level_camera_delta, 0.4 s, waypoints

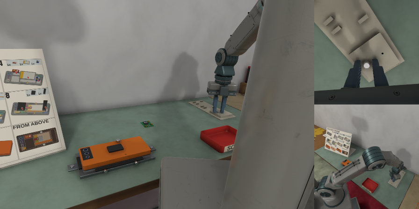R 280 300 789, 1 100 -1, 100 -1 -7, 21. Base. Camera 325, 2 34 94, 100 -5 0

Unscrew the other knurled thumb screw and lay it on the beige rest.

R500498500500500500505 B500500500
